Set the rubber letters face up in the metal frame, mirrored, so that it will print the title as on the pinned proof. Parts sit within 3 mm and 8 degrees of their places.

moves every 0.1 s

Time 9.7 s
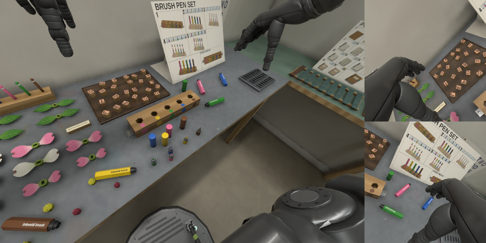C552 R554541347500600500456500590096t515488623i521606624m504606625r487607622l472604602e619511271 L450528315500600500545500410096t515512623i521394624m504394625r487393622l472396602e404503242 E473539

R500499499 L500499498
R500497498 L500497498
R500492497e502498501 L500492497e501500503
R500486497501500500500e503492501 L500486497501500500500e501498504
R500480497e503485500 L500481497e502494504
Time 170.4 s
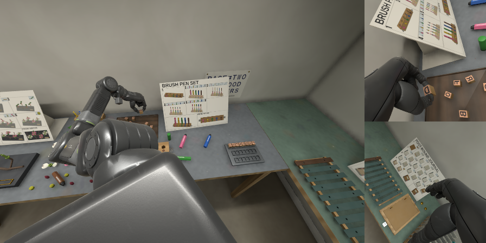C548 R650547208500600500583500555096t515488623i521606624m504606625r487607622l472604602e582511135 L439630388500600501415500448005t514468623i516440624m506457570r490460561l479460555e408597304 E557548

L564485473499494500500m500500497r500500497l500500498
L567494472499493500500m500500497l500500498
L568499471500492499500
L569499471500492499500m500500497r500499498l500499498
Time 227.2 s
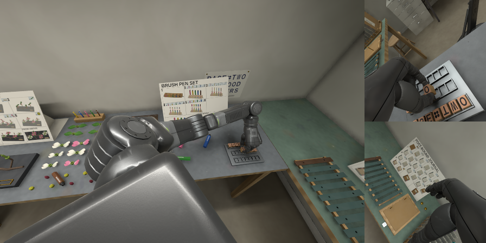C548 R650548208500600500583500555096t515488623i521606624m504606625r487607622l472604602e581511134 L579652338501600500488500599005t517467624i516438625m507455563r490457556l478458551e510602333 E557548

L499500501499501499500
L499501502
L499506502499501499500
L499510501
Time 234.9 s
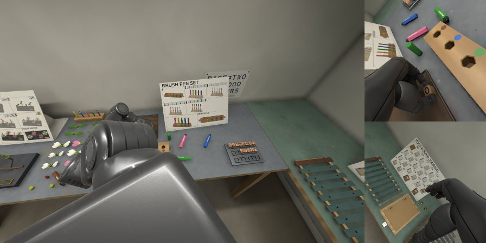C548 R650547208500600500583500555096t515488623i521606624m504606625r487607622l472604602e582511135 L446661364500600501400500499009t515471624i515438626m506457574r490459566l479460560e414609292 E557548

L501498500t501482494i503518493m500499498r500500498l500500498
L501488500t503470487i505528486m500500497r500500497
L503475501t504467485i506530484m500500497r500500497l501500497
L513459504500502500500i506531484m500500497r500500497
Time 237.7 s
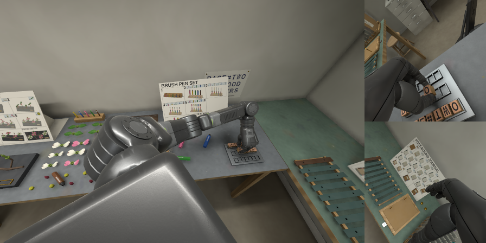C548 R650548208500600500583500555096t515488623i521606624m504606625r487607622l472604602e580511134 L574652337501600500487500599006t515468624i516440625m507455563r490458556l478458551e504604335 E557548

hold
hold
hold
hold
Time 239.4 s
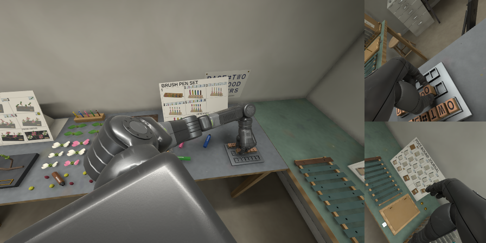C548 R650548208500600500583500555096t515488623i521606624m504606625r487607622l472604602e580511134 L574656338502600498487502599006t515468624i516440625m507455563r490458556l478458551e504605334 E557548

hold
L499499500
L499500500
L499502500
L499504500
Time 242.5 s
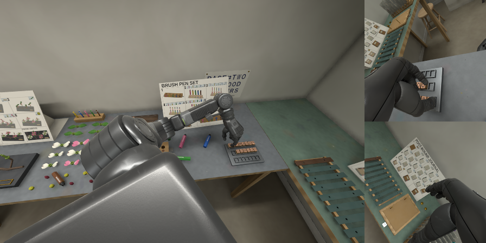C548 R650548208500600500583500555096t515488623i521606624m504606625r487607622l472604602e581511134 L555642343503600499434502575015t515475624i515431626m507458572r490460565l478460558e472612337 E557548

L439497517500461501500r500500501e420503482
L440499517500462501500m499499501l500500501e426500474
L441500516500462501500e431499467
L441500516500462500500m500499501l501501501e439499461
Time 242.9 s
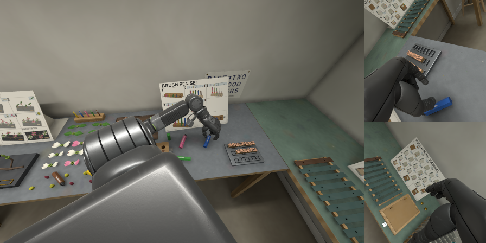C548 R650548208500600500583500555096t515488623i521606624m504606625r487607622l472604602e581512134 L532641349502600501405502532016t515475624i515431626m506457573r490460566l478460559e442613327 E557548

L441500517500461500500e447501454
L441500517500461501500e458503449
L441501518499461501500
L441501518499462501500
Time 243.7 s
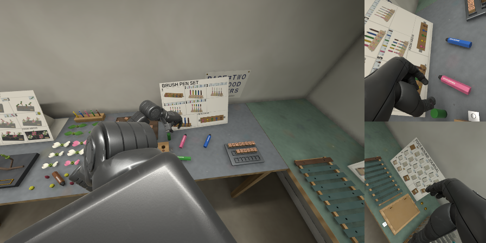C548 R650547208500600500583500555096t515488623i521606624m504606625r487607622l472604602e581511135 L489641362501600502421502439016t515475624i515431626m507456574r490460566l479461560e420614290 E557548

L441502520499461501500e509510470
L442502521499461501500
L443502521499461501500
L443502522499461500500
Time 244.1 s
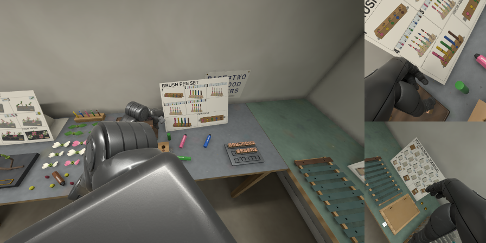C548 R650548208500600500583500555096t515488623i521606624m504606625r487607622l472604602e581511135 L463641370500600501467501406016t515475624i515431626m507456574r490460566l479461560e423618281 E557548

L443502523499461500500
L444503524499461500500
L445502526499461501500
L446502527499461501500
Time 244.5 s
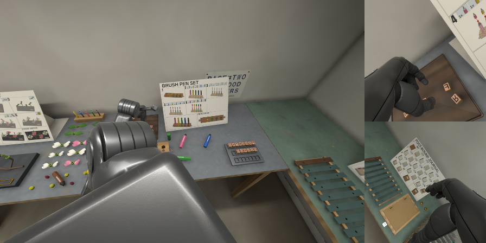C548 R650548208500600500583500555096t515488623i521606624m504606625r487607622l472604602e581511135 L443641378501600501512501401016t515475624i515431626m507456574r490460566l479461560e428621284 E557548

L447502529499461501500
L448503531499461500500
L449505532499461500500
L450509532499461500500
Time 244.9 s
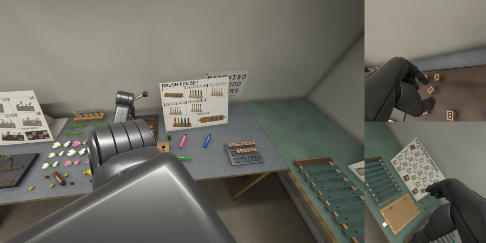C548 R650548208500600500583500555096t515488623i521606624m504606625r487607622l472604602e581511135 L419641390501600501565500424016t515475624i515431626m507456574r490460566l479461560e433622298 E557548

L455517529499462501500
L461524525499465501500
L475528517499472501500
L489526509500480501500e509496519
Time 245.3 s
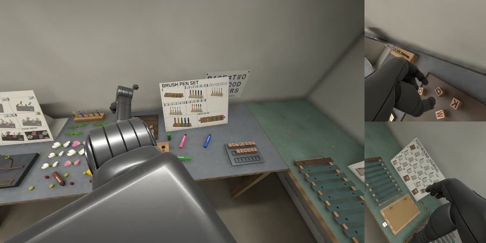C548 R650547208500600500583500555096t515488623i521606624m504606625r487607622l472604602e581511134 L403649399500600500592500462016t515475624i515431626m507456574r490460566l479461560e438619313 E557548

L499518503500489501500
hold
hold
hold
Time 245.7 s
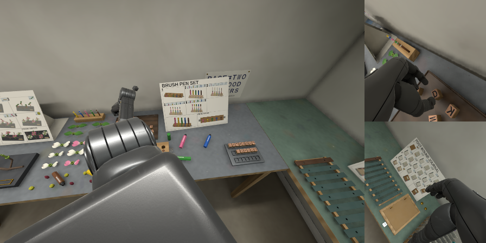C548 R650547208500600500583500555096t515488623i521606624m504606625r487607622l472604602e581511134 L402653400500600500596500471016t515475624i515431626m507456574r490460566l479461560e439618315 E557548

hold
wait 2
L503500501
hold
hold
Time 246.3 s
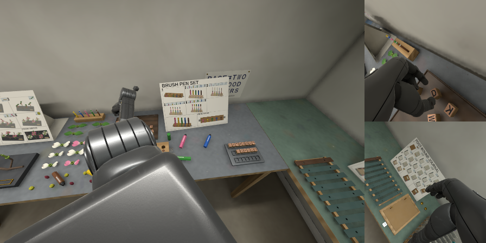C548 R650547208500600500583500555096t515488623i521606624m504606625r487607622l472604602e581511134 L403653400500600500596500471016t515475624i515431626m507456574r490460566l479461560e439619316 E557548

hold
L501505500
L501511500
L501516500
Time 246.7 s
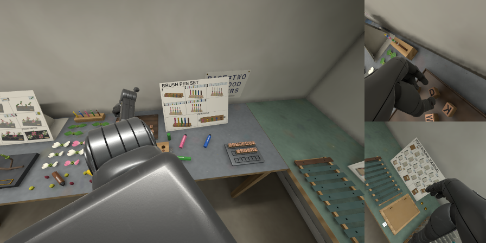C548 R650547208500600500583500555096t515488623i521606624m504606625r487607622l472604602e581511134 L403656400500600500596500471016t515475624i515431626m507456574r490460566l479461560e440619315 E557548

L501515500
L501512501
L501509500
hold
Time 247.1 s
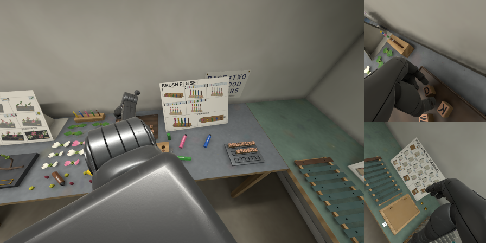C548 R650547208500600500583500555096t515488623i521606624m504606625r487607622l472604602e581511134 L403661400500600500596500471016t515475624i515431626m507456574r490460566l479461560e441619315 E557548

hold
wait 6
Lt500496500i500506499
L500499500500501500500
Lt500496500i500505500
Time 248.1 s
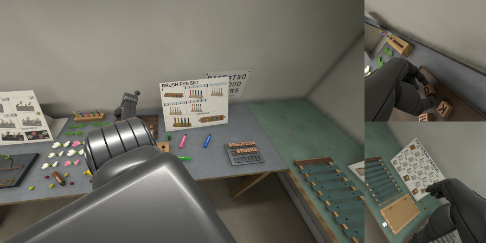C548 R650547208500600500583500555096t515488623i521606624m504606625r487607622l472604602e581511134 L403661400500600500596500471013t515473624i515434625m507456574r490460566l479461560e441620315 E557548

Lt500497500i500503500
L501499500500501500500t499497500i500504500
L501497500t500501500i500501500
L501488500500500500500t501489497i502512496m500500499r500500499l500500499
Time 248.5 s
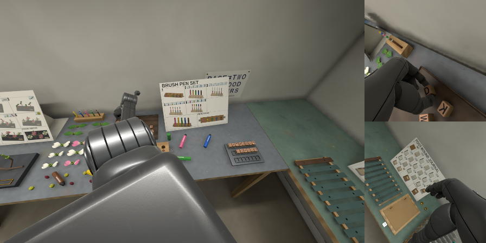C548 R650547208500600500583500555096t515488623i521606624m504606625r487607622l472604602e581511134 L402661400500600500595500469009t515471624i515438626m507456574r490460566l479461560e440620314 E557548

L502476500500501500500t503476491i504523490m500500497r500500497l501500497
L508463498500511500500t504467486i506530485
L517458494500523500500m500500497r500500497l501499497
L530463488500532500500m500500497r500500497l501500497
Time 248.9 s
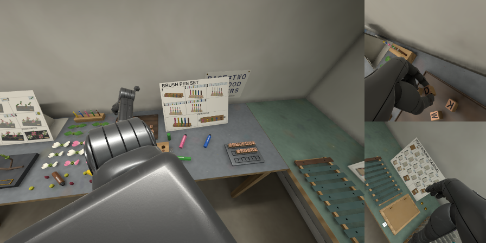C548 R650547208500600500583500555096t515488623i521606624m504606625r487607622l472604602e581511134 L404651400500600500592500461006t515468624i516440625m507456571r490460564l479461557e438620312 E557548

L543472484499536500500m500500497l500500498e485505468
L551484481499537500500m500500497r500500497l500500498
L554491480499538500500
L555497480500538499500m500500497r500499497l500499498
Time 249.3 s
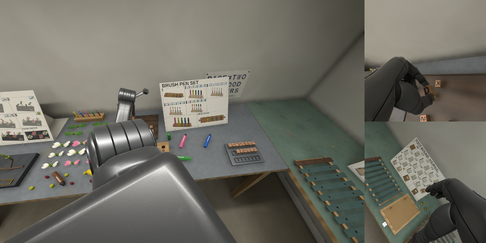C548 R650547208500600500583500555096t515488623i521606624m504606625r487607622l472604602e581511135 L423641393499600500559501420005t515468624i516440625m507456567r490460560l479461554e433622300 E557548

L555499480500538499500
L555501480500537499500m500500497r500499498l500499498
L555501479499537499500
L556501480499538499500
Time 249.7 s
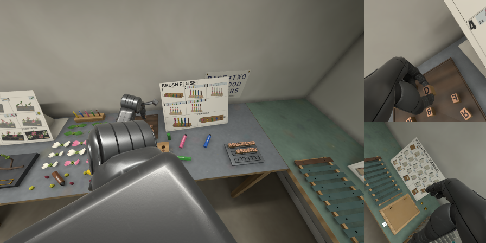C548 R650547208500600500583500555096t515488623i521606624m504606625r487607622l472604602e581511135 L443641385499600500513500401006t515468624i516440625m507456564r490459557l478459552e430622290 E557548

L555501480500537500500m500499498r500499499l500499499
L555500480500537499500
L555500480500537499500
L555500480499538499500r499499499
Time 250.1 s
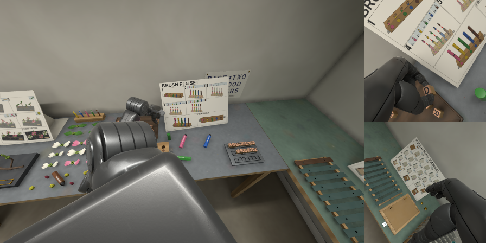C548 R650547208500600500583500555096t515488623i521606624m504606625r487607622l472604602e581511135 L464641377499600501465500406006t515468624i516440625m507455562r490458557l478458551e425619288 E557548

L556501480499538499500
L556500480500538499500
L555500481500538499500
L555500481500537499500
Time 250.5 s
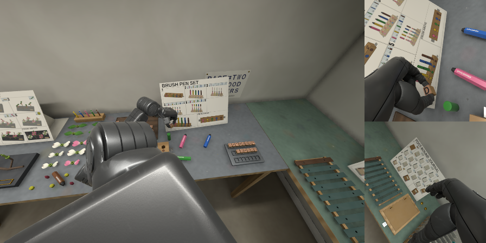C548 R650547208500600500583500555096t515488623i521606624m504606625r487607622l472604602e581511135 L485641369499600501424500435006t515468624i516440625m507455562r489457556l478458551e422615295 E557548

L555500481499537499500
L555500480499537500500
L555500481500537500500
L555500481500537499500
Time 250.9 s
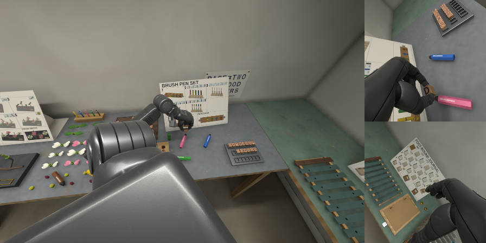C548 R650547208500600500583500555096t515488623i521606624m504606625r487607622l472604602e581511134 L503641362499600501404499473006t515468624i516440625m507455562r489457556l478458551e425612311 E557548

L555500481499537499500
L555500480499538499500e539495545
L555500480500538500500e548498541
L555500481500537499500e555501535
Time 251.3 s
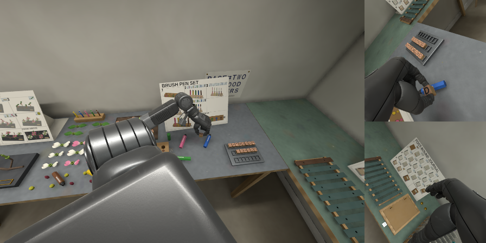C548 R650548208500600500583500555096t515488623i521606624m504606625r487607622l472604602e581511134 L527641353500600501404500529006t515468624i516440625m507455562r489457556l478458551e438610328 E557548

L555499481500537499500e562501530
L554499481499537499500e568501523
L554499480499537500500
L554502480500536500500
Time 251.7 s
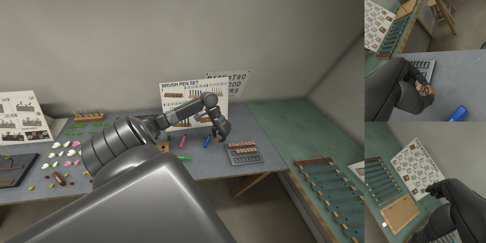C548 R650548208500600500583500555096t515488623i521606624m504606625r487607622l472604602e581511134 L547642345501600500430500572006t515468624i516440625m507455562r489457556l478458551e464610337 E557548

L553506480500536499500
L549513482500536499500
L541520484500533499500
L526523490500526500500
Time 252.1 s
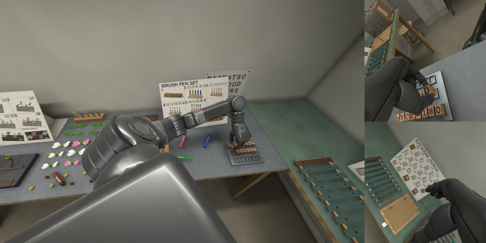C548 R650548208500600500583500555096t515488623i521606624m504606625r487607622l472604602e580511134 L566646338501600500471501596006t515468624i516440625m507455562r489457556l478458551e491607338 E557548

L512521495500519500500
L503512499500510499500
hold
hold
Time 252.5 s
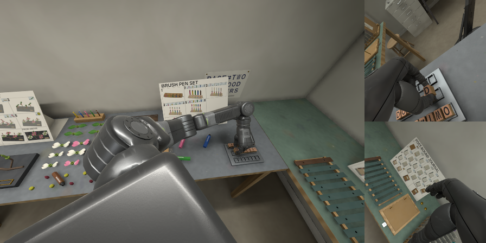C548 R650548208500600500583500555096t515488623i521606624m504606625r487607622l472604602e580511134 L570652336501600499488501599006t515468624i516440625m507455562r489457556l478458551e499606336 E557548

hold
L499500500
hold
hold
L498500501
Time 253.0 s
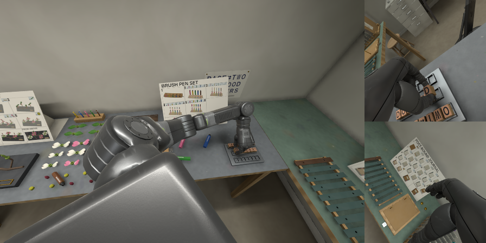C548 R650548208500600500583500555096t515488623i521606624m504606625r487607622l472604602e580512134 L570652337501600499488501599006t515468624i516440625m507455562r489457556l478458551e499606336 E557548

L497500501
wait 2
L499499500
hold
L499500500
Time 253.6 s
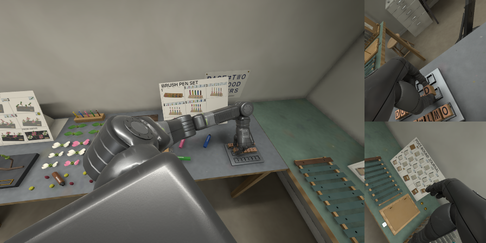C548 R650548208500600500583500555096t515488623i521606624m504606625r487607622l472604602e581512134 L570653337501600499488501599006t515468624i516440625m507455562r489457556l478458551e498606336 E557548

L499502500501500500500
L499506500
L499509500
L499508501
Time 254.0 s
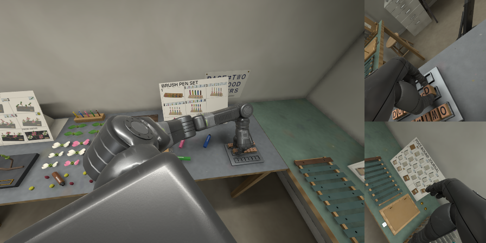C548 R650548208500600500583500555096t515488623i521606624m504606625r487607622l472604602e581512134 L570655337501600500488500599006t515468624i516440625m507455562r489457556l478458551e498606336 E557548

L499504501
hold
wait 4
L498498500
hold
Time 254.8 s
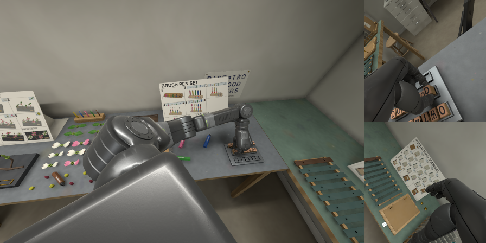C548 R650548208500600500583500555096t515488623i521606624m504606625r487607622l472604602e581512134 L570656337501600500488500599006t515468624i516440625m507455562r489457556l478458551e498606336 E557548

hold
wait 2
L499501501
L500502501
L500503500
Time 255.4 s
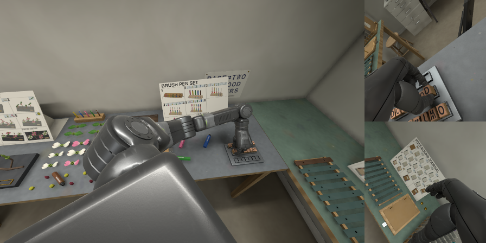C548 R650548208500600500583500555096t515488623i521606624m504606625r487607622l472604602e581512134 L569656337501600500487500599006t515468624i516440625m507455562r489457556l478458551e498607336 E557548

L499504500
L498506500
L499506500
L499504500
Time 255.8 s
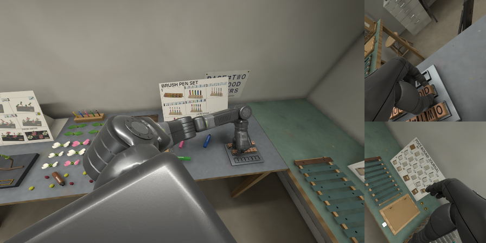C548 R650548208500600500583500555096t515488623i521606624m504606625r487607622l472604602e581512134 L569659337501600500488500599006t515468624i516440625m507455562r489457556l478458551e499607335 E557548

hold
hold
Lt503477492i504521492
Lt501493498i501506498
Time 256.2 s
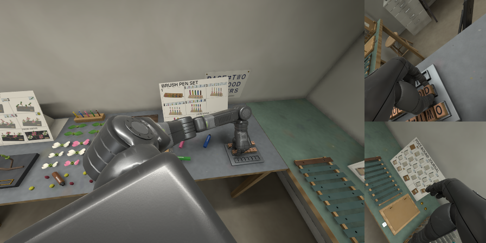C548 R650548208500600500583500555096t515488623i521606624m504606625r487607622l472604602e581511134 L569659337501600500488500599006t515468624i516440625m507455562r489457556l478458551e499607335 E557548

Lt500501500i499500500
L499501500500499500500t500501500i499499500
L499500500t500502500i499499500
L499499500500499500500t500502500i500498500
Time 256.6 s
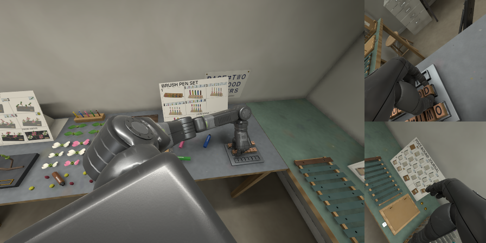C548 R650548208500600500583500555096t515488623i521606624m504606625r487607622l472604602e581512134 L570659337501600500487500599010t515471624i516438625m507455562r489457556l478458551e499607335 E557548

Lt501503500i500497500
L499496501500499500500t500502500
L499488501t500502500i500498500m500501504r500500503l500501503
L496478501500497500500i500498500m500502507r500501504
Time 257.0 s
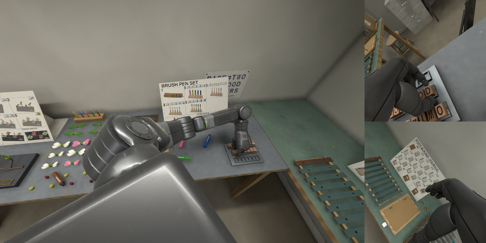C548 R650548208500600500583500555096t515488623i521606624m504606625r487607622l472604602e581512134 L569656337501600500486500599014t515474624i516434625m507456565r490458558l478459552e498607335 E557548

L485466503500488500500m499501508r500502507l501502506
L470460506500478500500l501501504
L452466509499473500500m500500505r500499503l500500503
L439476512499471500500m500500502r500500502l500500502
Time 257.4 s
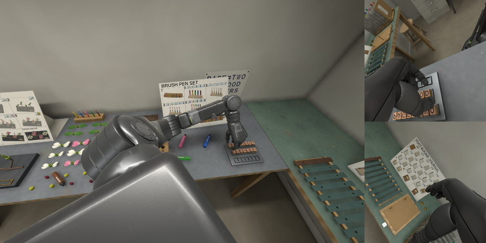C548 R650548208500600500583500555096t515488623i521606624m504606625r487607622l472604602e580512134 L560644339501600501463500593015t515474624i516433625m506457571r490459563l478460557e482609339 E557548

L432489513499471500500m500500502r500500502
L431495514499472501500m500500502r500501502e414497492
L431499513499474501500l501500501e416492486
L432500513500476501500e421487480
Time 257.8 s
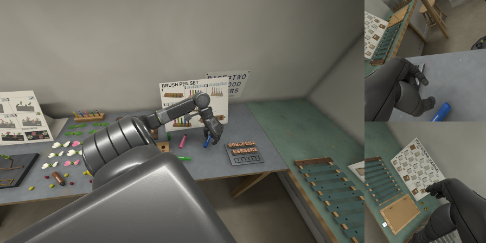C548 R650548208500600500583500555096t515488623i521606624m504606625r487607622l472604602e581511134 L531641344501600500429500570014t515474624i516433625m506457574r490460566l478461559e450608337 E557548

L431500513500476501500e425485472
L431500513500477500500e434487463
L431500514499479500500e443491456
L432501515500481501500e454495453
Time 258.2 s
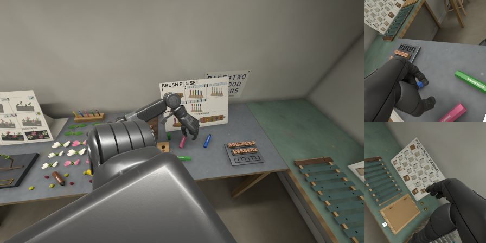C548 R650547208500600500583500555096t515488623i521606624m504606625r487607622l472604602e581511134 L505641349502600500411501546014t515474624i516433625m506457574r490460566l479460559e424603323 E557548

L432501516500481501500
L433501517500482502500
L433501518499484501500
L434501520499485501500
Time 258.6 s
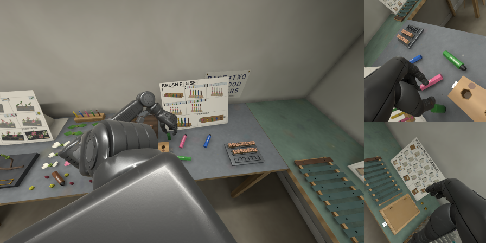C548 R650547208500600500583500555096t515488623i521606624m504606625r487607622l472604602e581511134 L478641356501600500403501524014t515474624i516433625m506457574r490460566l479460559e412601306 E557548

L434502524499486501500
L438501528500487501500
L444502538500489501500
L455504546500490501500
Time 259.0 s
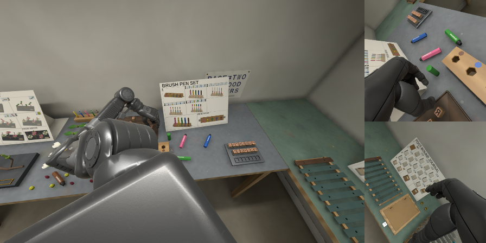C548 R650547208500600500583500555096t515488623i521606624m504606625r487607622l472604602e582511135 L455641368501600501400501507014t515474624i516433625m506457574r490460566l479460559e408599300 E557548

L469515549499491501500
L481526545499492501500
L491531529500495501500
L497528514501497501500
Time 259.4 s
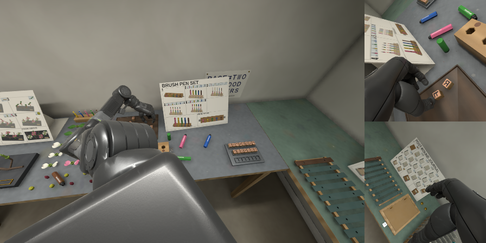C548 R650547208500600500583500555096t515488623i521606624m504606625r487607622l472604602e582511134 L447650382500600500400500498014t515474624i516433625m506457574r490460566l479460559e411598310 E557548

L500518503
hold
L502501500500500500500
hold
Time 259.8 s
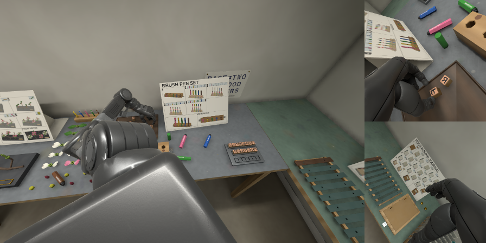C548 R650547208500600500583500555096t515488623i521606624m504606625r487607622l472604602e581511134 L447653383500600500400500497014t515474624i516433625m506457574r490460566l479460559e413600311 E557548

hold
hold
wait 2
L502499500
L503499500
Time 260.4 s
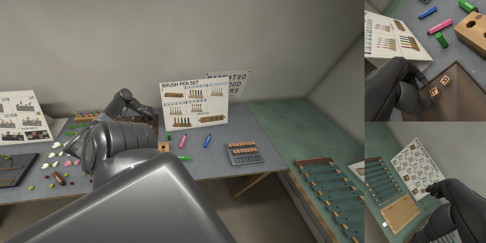C548 R650547208500600500583500555096t515488623i521606624m504606625r487607622l472604602e582511134 L448653383500600500400500497014t515474624i516433625m506457574r490460566l479460559e413600311 E557548

hold
hold
hold
L501505500t500498500i500501500
